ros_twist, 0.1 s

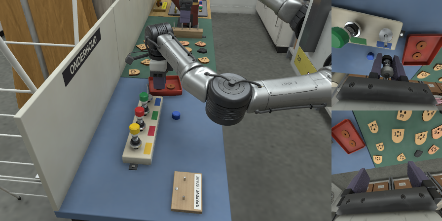R 528 -228 242, 0 0 -100, 0 -100 0, 94. L 597 93 107, -1 0 -100, 0 -100 0, 24. Camera 497 900 608, 8 -79 -61, -99 -10 1

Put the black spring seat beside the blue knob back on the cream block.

right_twist: {linear: {x: 0.000, y: 0.000, z: 0.000}, angular: {x: 0.00, y: 0.00, z: 0.00}}
right_gripper: {position: 0.094}
left_twist: {linear: {x: 0.104, y: 0.024, z: 0.072}, angular: {x: 0.00, y: 0.00, z: 0.00}}
left_gripper: {position: 0.001}
